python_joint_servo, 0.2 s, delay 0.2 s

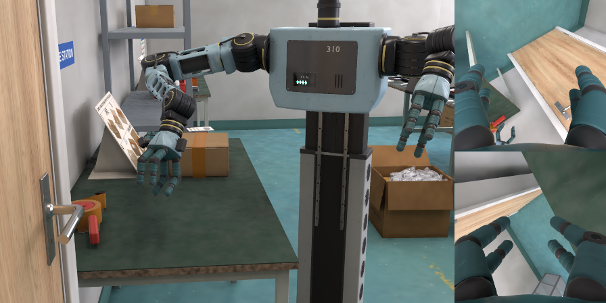R joints 56 72 -74 119 42 -56 -115, 526 -284 933, 61 2 -79, -79 12 -61, 50, tips 19 -33 131, 19 33 131, -19 33 131, -19 -33 131. L joints 84 88 -74 128 84 -68 -128, 471 293 1085, 52 -18 -84, 85 21 48, 112, tips 18 66 131, 19 -66 131, -19 -66 131, -19 66 131. Torso joints 731. Base. Camera 1566 399 1328, -88 -41 -25, -42 91 -1
right.servo_j([0.986, 1.264, -1.296, 2.083, 0.729, -0.975, -2.001])
right.gripper.move(0.050)
right.move_thumb(0.019, -0.033, 0.131)
right.move_index(0.019, 0.033, 0.131)
right.move_middle(-0.019, 0.033, 0.131)
right.move_ring(-0.019, -0.033, 0.131)
left.servo_j([1.470, 1.528, -1.286, 2.236, 1.463, -1.180, -2.241])
left.gripper.move(0.112)
left.move_thumb(0.018, 0.066, 0.131)
left.move_index(0.019, -0.066, 0.131)
left.move_middle(-0.019, -0.066, 0.131)
left.move_ring(-0.019, 0.066, 0.131)
torso.move(0.731)
base.move(0.000, 0.000, 0.000)

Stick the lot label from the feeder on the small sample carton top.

right.servo_j([0.844, 1.172, -1.358, 2.296, 0.120, -0.986, -1.804])
right.move_ring(-0.019, -0.034, 0.131)
left.servo_j([1.470, 1.528, -1.286, 2.236, 1.462, -1.179, -2.240])
left.move_index(0.019, -0.067, 0.131)
